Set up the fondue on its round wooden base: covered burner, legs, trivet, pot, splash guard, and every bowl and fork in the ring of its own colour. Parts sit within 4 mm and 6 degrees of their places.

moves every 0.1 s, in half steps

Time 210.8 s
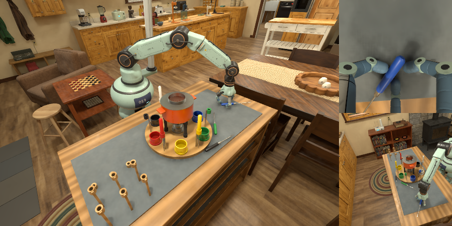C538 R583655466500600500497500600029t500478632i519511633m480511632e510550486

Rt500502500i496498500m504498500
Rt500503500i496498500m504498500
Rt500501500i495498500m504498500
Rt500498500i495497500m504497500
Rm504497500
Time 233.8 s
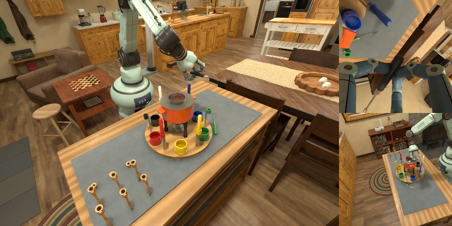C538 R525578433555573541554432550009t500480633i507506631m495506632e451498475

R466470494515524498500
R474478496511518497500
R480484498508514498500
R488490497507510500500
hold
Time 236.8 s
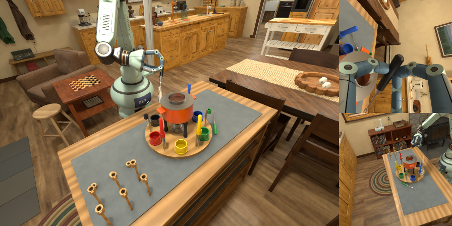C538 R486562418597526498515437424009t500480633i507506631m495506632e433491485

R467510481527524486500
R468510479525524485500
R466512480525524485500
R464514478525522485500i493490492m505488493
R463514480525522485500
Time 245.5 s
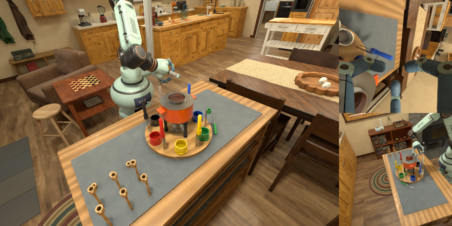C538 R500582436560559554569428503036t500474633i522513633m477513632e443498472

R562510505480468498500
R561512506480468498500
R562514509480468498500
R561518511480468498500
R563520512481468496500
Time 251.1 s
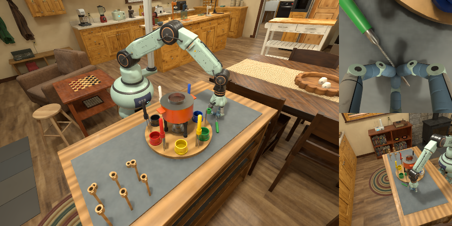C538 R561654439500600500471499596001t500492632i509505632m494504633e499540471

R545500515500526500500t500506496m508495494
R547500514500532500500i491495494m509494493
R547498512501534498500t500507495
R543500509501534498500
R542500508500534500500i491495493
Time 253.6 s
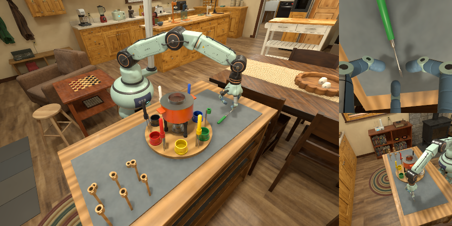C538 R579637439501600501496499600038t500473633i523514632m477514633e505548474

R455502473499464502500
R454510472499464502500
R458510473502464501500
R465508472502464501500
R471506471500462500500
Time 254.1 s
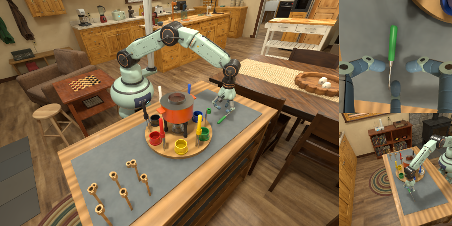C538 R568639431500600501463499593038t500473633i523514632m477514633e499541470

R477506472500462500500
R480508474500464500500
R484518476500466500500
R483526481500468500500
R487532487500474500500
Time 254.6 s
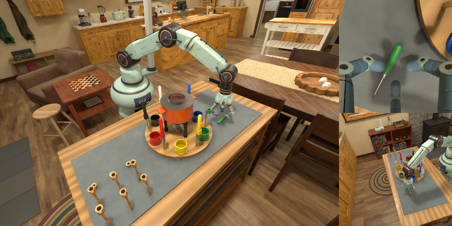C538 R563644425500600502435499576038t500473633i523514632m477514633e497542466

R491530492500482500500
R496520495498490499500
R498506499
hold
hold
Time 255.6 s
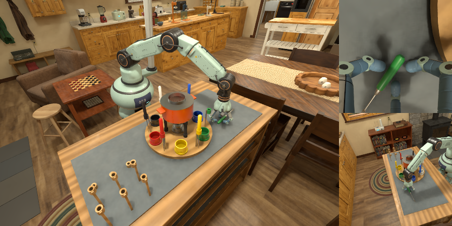C538 R562654425499600501430499572038t500473633i523514632m477514633e499548465

hold
hold
hold
Rt500506499i496497500m504497500
hold
Rt500505500m504497500
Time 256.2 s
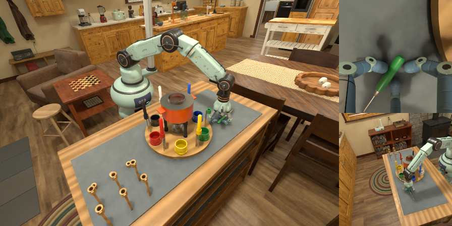C538 R562655425499600501430499572030t500478632i520512632m480511633e499548465

Rt500503500i496498500m504498500
Ri496498500m504498500
Rt500503500i496498500m504498500
Rt500503500i496498500m504498500
Rt500499500i496498500m504498500
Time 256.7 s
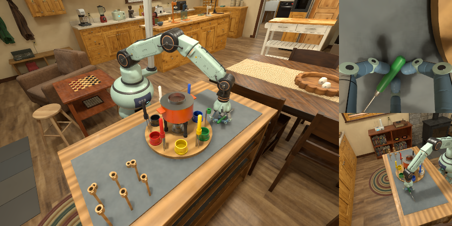C538 R562655425499600501430499572021t500481633i516510633m485509633e499548465

Ri496497500m500500499
Ri496497500m499500500
Ri496497500
Ri496497500
Rt500503499i498498498m502499499
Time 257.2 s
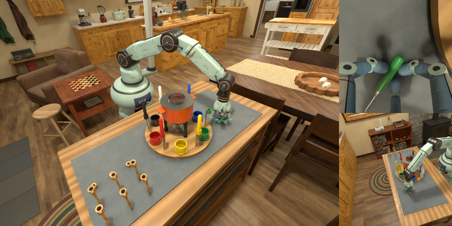C538 R562655425499600501430499572019t500478633i511507633m484509633e499548465

Rt500507497i495496495m507496496
Rt500510494i491494491m512493492
Rt500510494i490493492m511493492
R501496498t500511495i491492493m507493495
R501472498495500504500t500510496m506493495
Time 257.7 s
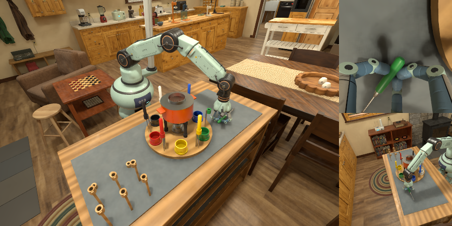C538 R562654425499600500430499572010t500481631i505508630m492508630e499548465

R499446497488498509500
R499430497480496514500m506493494
R498426496474494520500
R495424492470494524500
R492426490468494523500
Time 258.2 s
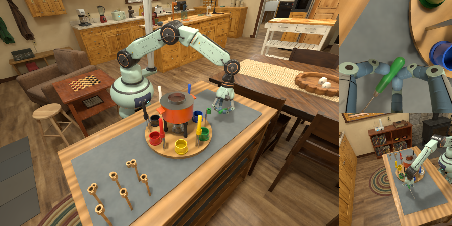C538 R560635423483596478427503568010t500481632i505508631m492508630e500540472

R488426488468494523500
R481428484467494524500
R473430479467494524500
R465430477470494524500
R460428474470494524500
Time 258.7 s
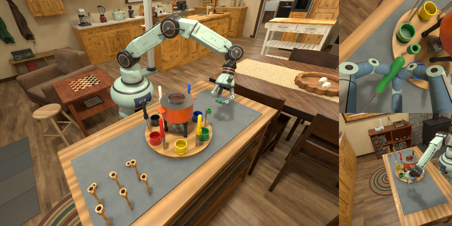C538 R552614416466580451422506563010t500481632i505508631m492508630e500534478

R458426473468494523500
R463424476467494524500
R467424481469496525500
R475422483470496524500
R482422487470494524500
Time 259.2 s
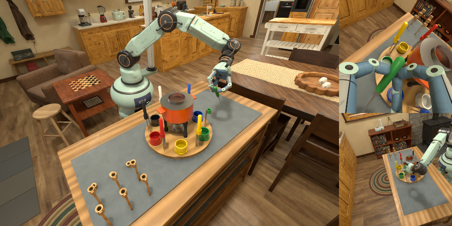C538 R543593410455554429418506557010t500481632i505508631m492508630e497527482

R487426490468494523500
R488432493468494523500
R487440495469494525500
R489448496470494524500
R489466498470494524500
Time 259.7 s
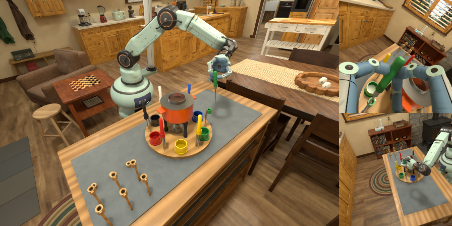C538 R540575408451521415414502550010t500481632i505508631m492508630e496525485

R488482500471494522500
R487502502475496518500
R487514502483498513500
R492514502490498508500
hold
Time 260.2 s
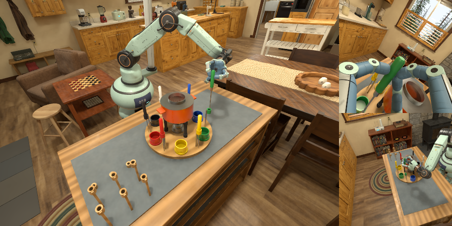C538 R537575408453500412412499547010t500481632i505508631m492508630e498527485

hold
hold
R499506502
R498510503
R498514503
R499516502
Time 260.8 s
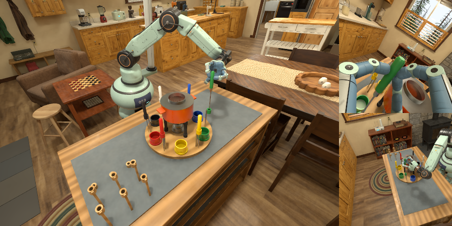C538 R537577409453500412412499547010t500481632i505508631m492508630e498528485

R500518500
R500516500
R500510500
hold
hold
hold
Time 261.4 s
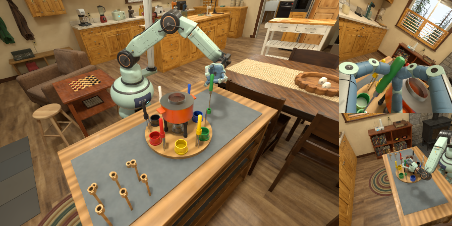C538 R537580409453500412412499547010t500481632i505508631m492508630e499529485

R500520496502500501500
R501542494503500502500
R500564496
R500574500
R500576500
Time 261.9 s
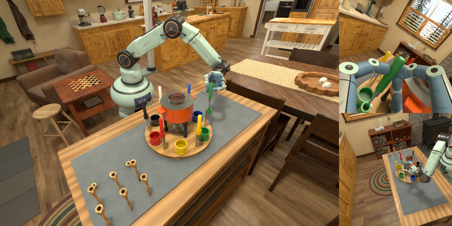C538 R537592408453500412412498547010t500481632i505508631m492508630e503536483

R500566500
R500550500
R499536502
R499530502
R500526500
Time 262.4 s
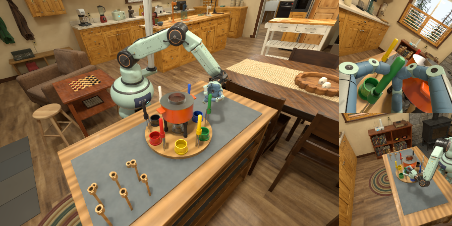C538 R537605408453500412412498547010t500481632i505508631m492508630e507545482

R500516500
hold
hold
R500502500t500505497i497495496m503497497
Rt500501500i499500500m501500500
Rt500498500i502501500m498501500
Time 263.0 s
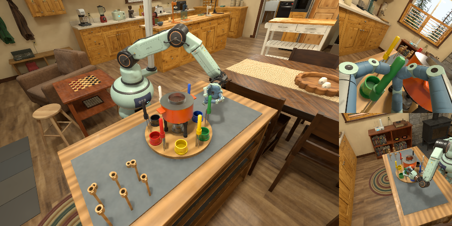C538 R537607408453500412412498547011t500481632i506508631m493508630e508546482

R501500505t500496500i504502500m496502500
R513500524t500490500i514506501m489505501
R526496546t500484505i527512508m478510509
R537488564t500484507i523510508m480509509
R541474571t500491505i515506506m485506507
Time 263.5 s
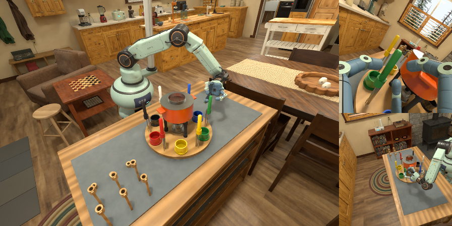C538 R542606417453501412412498547049t500465637i527518637m475516637e510547487

R538464569
R530460562
R521468547t500501500
R513480533m499500500
R506490517
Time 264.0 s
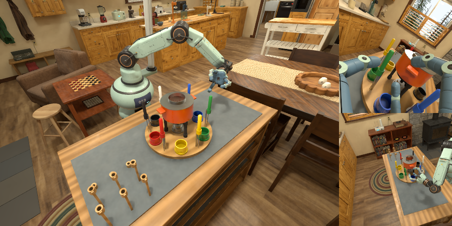C538 R549598432453501412412498547059t500463639i532519639m468519640e511545496

Rt500499501
hold
hold
hold
hold
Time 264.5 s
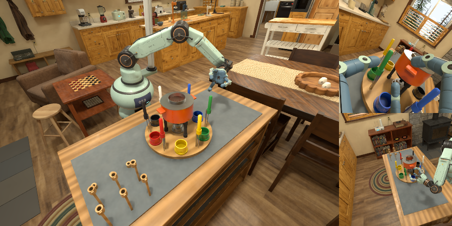C538 R550597433453501412412498547060t500462640i532519639m468519640e511544496

hold
hold
hold
hold
hold
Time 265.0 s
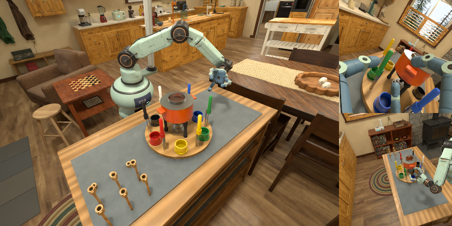C538 R550597432453501412412498547060t500462640i532519639m468519640e511545496

done
